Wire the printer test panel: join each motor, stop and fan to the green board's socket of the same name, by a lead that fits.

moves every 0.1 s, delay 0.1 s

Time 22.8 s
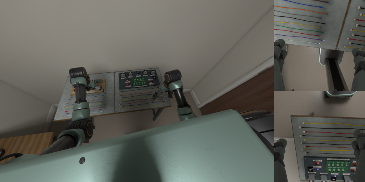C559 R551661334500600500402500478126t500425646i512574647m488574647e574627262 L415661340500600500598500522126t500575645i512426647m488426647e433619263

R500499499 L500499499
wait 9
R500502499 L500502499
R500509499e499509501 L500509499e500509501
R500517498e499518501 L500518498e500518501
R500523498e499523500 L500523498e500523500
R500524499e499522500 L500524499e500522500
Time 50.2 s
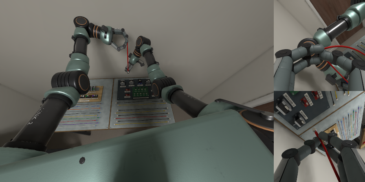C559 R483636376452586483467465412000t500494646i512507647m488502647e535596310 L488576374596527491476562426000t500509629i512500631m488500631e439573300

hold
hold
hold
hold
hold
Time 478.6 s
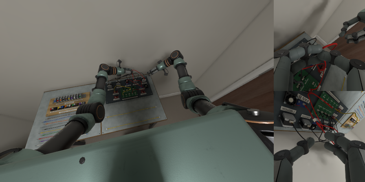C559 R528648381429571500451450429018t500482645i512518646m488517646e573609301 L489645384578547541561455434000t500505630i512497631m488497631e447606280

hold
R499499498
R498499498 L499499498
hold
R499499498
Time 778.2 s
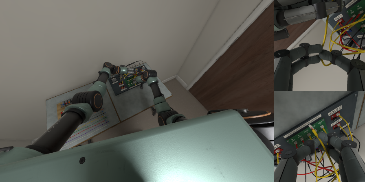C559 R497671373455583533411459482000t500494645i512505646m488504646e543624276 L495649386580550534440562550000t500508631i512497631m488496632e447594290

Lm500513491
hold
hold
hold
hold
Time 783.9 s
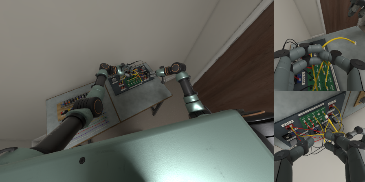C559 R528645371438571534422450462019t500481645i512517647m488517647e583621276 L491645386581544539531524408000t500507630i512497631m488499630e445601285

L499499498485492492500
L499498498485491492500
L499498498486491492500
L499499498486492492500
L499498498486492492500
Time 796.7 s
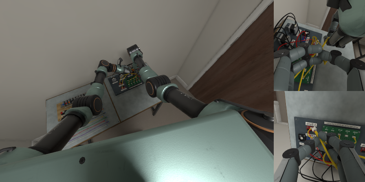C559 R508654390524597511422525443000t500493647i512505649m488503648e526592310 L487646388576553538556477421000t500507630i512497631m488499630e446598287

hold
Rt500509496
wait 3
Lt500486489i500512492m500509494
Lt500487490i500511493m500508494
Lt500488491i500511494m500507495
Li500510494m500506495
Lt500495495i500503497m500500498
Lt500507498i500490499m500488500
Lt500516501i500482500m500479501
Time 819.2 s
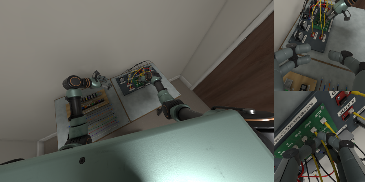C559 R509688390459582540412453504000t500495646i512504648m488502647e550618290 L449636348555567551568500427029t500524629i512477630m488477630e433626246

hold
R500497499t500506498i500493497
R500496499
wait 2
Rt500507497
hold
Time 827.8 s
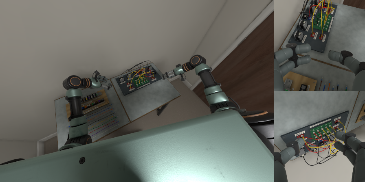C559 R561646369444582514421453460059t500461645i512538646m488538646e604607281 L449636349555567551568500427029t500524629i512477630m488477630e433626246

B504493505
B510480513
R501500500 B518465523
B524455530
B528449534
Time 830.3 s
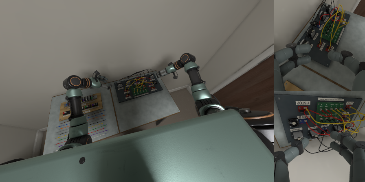C559 R547649376447584514422459454039t500472646i512528646m488528646e590612288 L449636349555567551568500427029t500524629i512477630m488477630e432626246

R456503513502496495500t500504499i500498499m500497499
R467513508501498497500t500503500i500498500m500498500
R476524505501499499500t500504500i500496500m500496500
R484529503i500496501
R487529502i500496500m500496500
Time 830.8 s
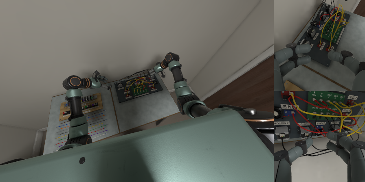C559 R530656382452587514422464449025t500479645i512521646m488521646e569615295 L449636348555567551568500427029t500524629i512477630m488477630e433626246

R490527500t500503499
R492525499t500500501
R494523498t500499500
R495521498t500499500
R497514498
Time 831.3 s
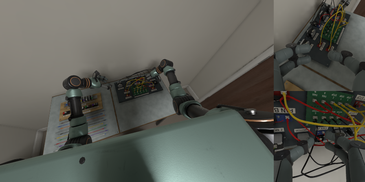C559 R525670382452586514422464449020t500481646i512518646m488518646e564616295 L449636348555567551568500427029t500524629i512477630m488477630e433626246

hold
hold
hold
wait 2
R501498499
hold
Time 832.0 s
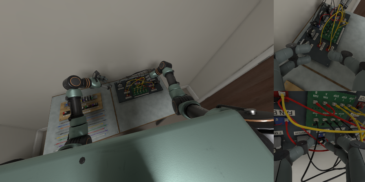C559 R525673382452586514422465449020t500481645i512518646m488518646e563616295 L449636348555567551568500427029t500524629i512477630m488477630e433626246

hold
hold
R497507498
R494516497
R492520496
R492519496
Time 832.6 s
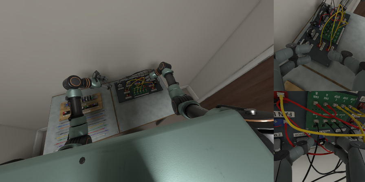C559 R524676382452586514422464449020t500481645i512518646m488518646e562616295 L449636349555567551568500427029t500524629i512477630m488477630e433626246

R493517497
R494515498
R494512500
R494508503
R496504502
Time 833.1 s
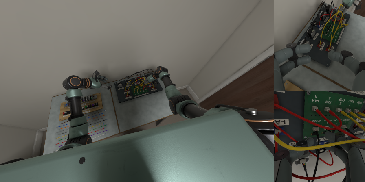C559 R520685381452586514422464449020t500481645i512518646m488518646e558615296 L449636349555567551568500427029t500524629i512477630m488477630e433626246

hold
hold
hold
hold
R500500501
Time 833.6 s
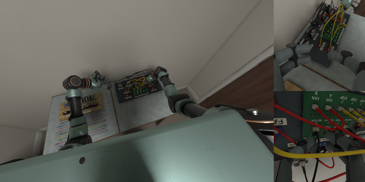C559 R519686382452586514422465449020t500481645i512518646m488518646e557614298 L449636348555567551568500427029t500524629i512477630m488477630e433626246

R499502503t500503500i500496500m500497500
Rt500504500m500496500
Ri500496500
Rt500504500i500495500m500496500
Rt500504500m500496500
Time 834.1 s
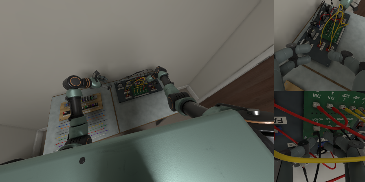C559 R519687383452586514422465449014t500484645i512515646m488515646e557613299 L449636348555567551568500427029t500524629i512477630m488477630e433626246

Rt500504500i500495500m500496500
Rt500504500i500495500m500496500
Rt500504500i500495500m500496500
Rt500504500i500495500m500496500
Rt500504500i500495500m500496500
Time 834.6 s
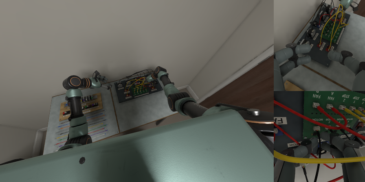C559 R519687383452586514422465449002t500490645i512509647m488510646e557613299 L449636348555567551568500427029t500524629i512477630m488477630e433626246

Rt500504500i500495500m500496500
Rt500504500i500494499m500496500
R500499499t500505500i500493499m500496500
R497499498t500506500i500497499m500495500
R495499498t500504499m500498500
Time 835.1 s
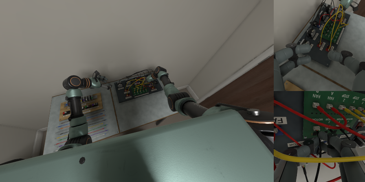C559 R519687383452586514422465449000t500493646i512506648m488505646e557613299 L449636349555567551568500427029t500524629i512477630m488477630e433626246

Rt500506497i500493497m500497499
R498500498i500492497m500496498
hold
hold
R501501499t500507497i500492497m500496498
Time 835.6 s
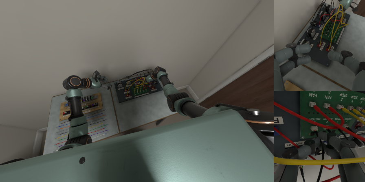C559 R518687383452586514422465449000t500495646i512505648m488503647e556613299 L449636349555567551568500427029t500524629i512477630m488477630e433626246

R502503499i500491497m500495498
R503504498
R503505498t500507497
R502505498
Rt500508497i500490496m500494498
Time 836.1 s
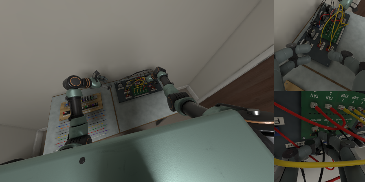C559 R518688383451586514422465449000t500496646i512505648m488503647e556613300 L449636349555567551568500427029t500524629i512477630m488477630e433626247

Rt500509496m500494497
Rt500506497i500491496m500495498
hold
R501505497
R501506496i500491497
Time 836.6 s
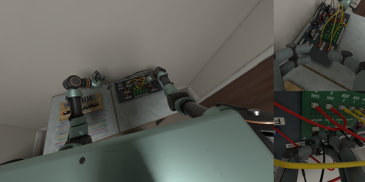C559 R518688383451586514422464449000t500496645i512506648m488503647e556613300 L449636349555567551568500427029t500524629i512477630m488477630e433626247

hold
R501506497
Rt500507497i500490496
Rt500508497i500489496m500494497
Rt500509496i500488495m500493497
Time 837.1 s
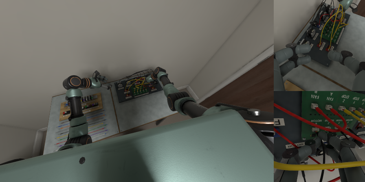C559 R518688383451586514422464448000t500496645i512506648m488503647e556613300 L449636349555567551568500427029t500524629i512477630m488477630e433626247

R501507498
R501508498
hold
hold
hold
R500503497
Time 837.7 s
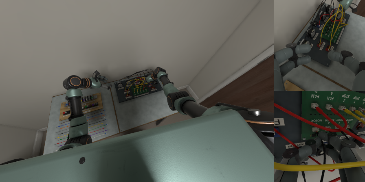C559 R518689384451586514422464449000t500497645i512506648m488503647e556612301 L449636349555567551568500427029t500524629i512477630m488477630e433626247

R499498497
R498496497
R498494498
Rt500505498i500491497m500496498
hold
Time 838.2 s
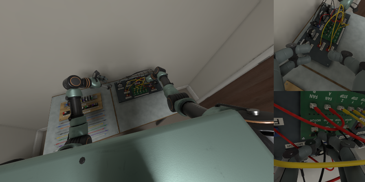C559 R518687382452587514422464449000t500496645i512505648m488503647e556614298 L449636349555567551568500427029t500524629i512477630m488477630e433626246

hold
hold
R500498499
R500499499t500502498i500498497m500500499
Rt500493499i500507498m500508500
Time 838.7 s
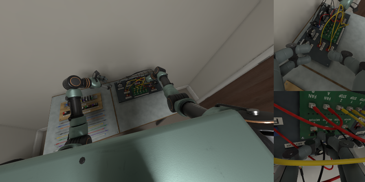C559 R517687382452586514422465449000t500495646i512503648m488503646e556614298 L449636348555567551568500427029t500524629i512477630m488477630e433626246

R500499499t500487500i500513499m500514500
Rt500486500i500514499
Rt500490500i500512500
R502498497t500496500i500505500
R503497495
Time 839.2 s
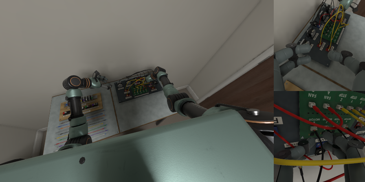C559 R517687383452586514422465449016t500482645i512516646m488515646e556613298 L449636348555567551568500427029t500524629i512477630m488477630e433626246

hold
hold
hold
hold
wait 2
R503493496
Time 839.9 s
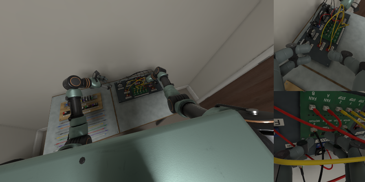C559 R518687382452586514422465449019t500481645i512518646m488517646e557614297 L449636348555567551568500427029t500524629i512477630m488477630e433626246

R506486494
R508481495
R509478499
R511474503
R511472504
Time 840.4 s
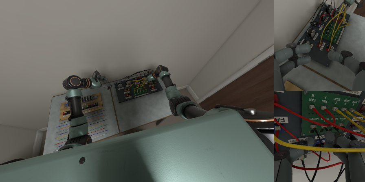C559 R521680381452586514422465449019t500481645i512518646m488517646e560617294 L449636349555567551568500427029t500524629i512477630m488477630e433626246

R512467504
R513464502
R513463500
R512464499
R507476498
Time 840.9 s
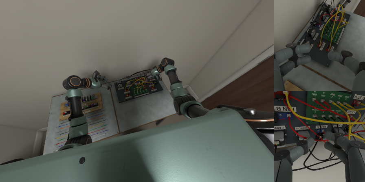C559 R527664382452587514422465449019t500481645i512518646m488517646e566616295 L449636348555567551568500427029t500524629i512477630m488477630e433626246

hold
hold
hold
R500499499
hold
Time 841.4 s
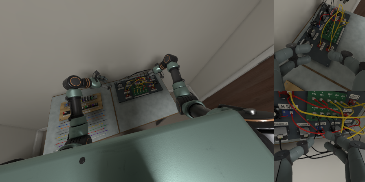C559 R529658382452586514422465449019t500481645i512518646m488517646e568615295 L449636348555567551568500427029t500524629i512477630m488477630e433626246

R504493495
R510483489
R517479482500502499500t500491500i500508500m500509500
R522484477500506499500t500483500i500517500m500518500
R525492470500510498500t500481500i500519500m500520500
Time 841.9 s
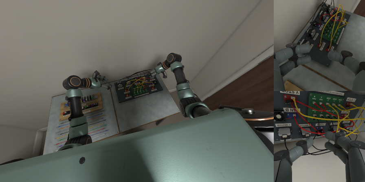C559 R534652377453587515420465450026t500478646i512521646m488520647e573616292 L449636348555567551568500427029t500524629i512477630m488477630e433626246

R525497464501514498500
R521499458501516499500
R514498454500515500500
R506495452500512501500
R499493452499509503500
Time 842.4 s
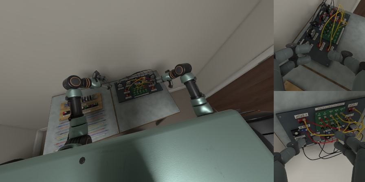C559 R544650358460588527410468471059t500461645i512537646m488537646e592619272 L449636349555567551568500427029t500524629i512477630m488477630e432626246

R496493461499506503500
R497496481
R499498495
hold
hold
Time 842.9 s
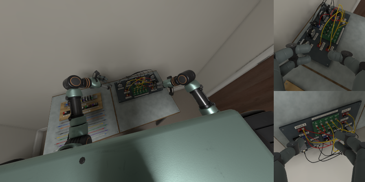C559 R544648346460587529409465478059t500461645i512537646m488538646e602616260 L449636349555567551568500427029t500524629i512477630m488477630e433626247

hold
hold
hold
hold
hold
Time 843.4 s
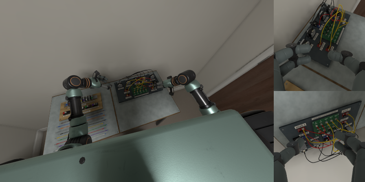C559 R544648346459587529409465478059t500461645i512537646m488538646e602615260 L449636349555567551568500427029t500524629i512477630m488477630e433626247

hold
hold
R500499499
hold
hold
hold
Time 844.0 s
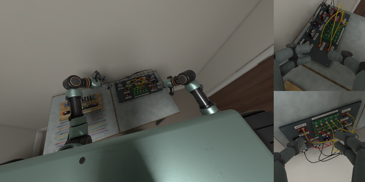C559 R544649346459587529409465478059t500461645i512537646m488538646e602615260 L449636349555567551568500427029t500524629i512477630m488477630e433626246

hold
hold
hold
hold
hold
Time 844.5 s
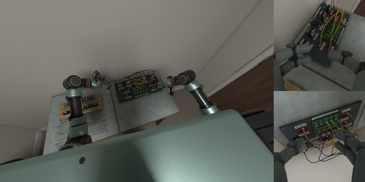C559 R544649346459587529409465478059t500461645i512537646m488538646e602615260 L449636349555567551568500427029t500524629i512477630m488477630e433626246

done
